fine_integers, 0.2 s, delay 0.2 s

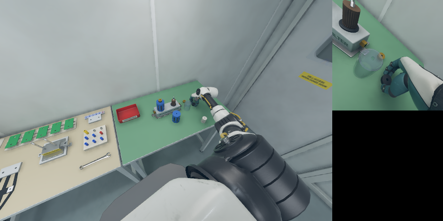R 458 -602 15, 0 0 -100, 100 -9 0, 27, tips 14 25 124, 24 66 126, 6 69 126, -10 43 56, -22 42 51. Base. Head -34 50. Camera 55 -49 701, 53 -36 -77, -56 -83 0
45763,-60236,1479,-23145,-21207,-9,2742,1418,2484,12445,2388,6584,12550,590,6868,12550,-994,4322,5604,-2171,4166,5096,0,0,0,-5971,8736

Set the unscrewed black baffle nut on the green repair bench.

45732,-60232,1369,-23133,-21223,-3,4442,1528,1699,12426,2371,7710,12534,586,7777,12527,-991,3998,6029,-2170,4066,5496,0,-10,1,-5968,8736
